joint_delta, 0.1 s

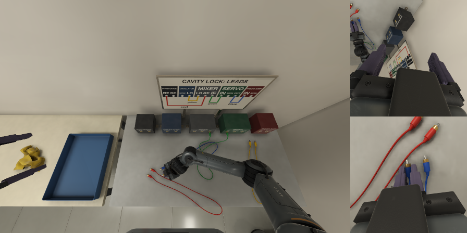R joints 32 21 -83 96 -56 -31 26, 219 59 31, -19 41 -89, 91 42 0, 13. L joints 87 129 -56 142 -67 31 -131, 277 430 510, 54 -28 -79, 82 40 42, 94. Torso joints 640. Base. Head 0 64. Camera 222 0 872, 44 0 -90, 0 -100 0

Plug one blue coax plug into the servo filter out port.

R500547530581475480577487 L500500500500500500500500 B500500500 E500500
